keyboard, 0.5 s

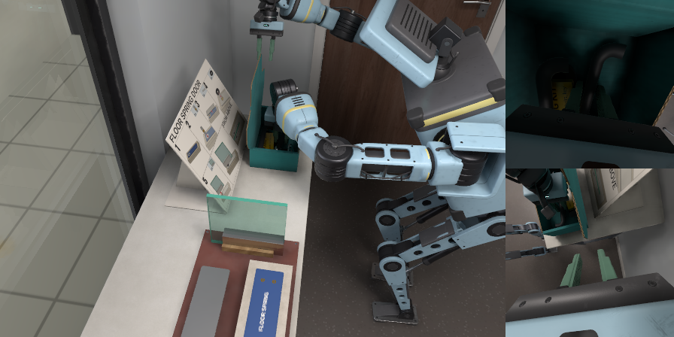R 45 754 1361, -6 93 -37, -99 0 17, 30. L 103 956 1152, 3 100 7, 96 0 -28, 26. Base. Camera 972, 0 69 72, 100 0 0

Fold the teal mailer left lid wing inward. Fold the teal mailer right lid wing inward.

L> a1 r30 s1
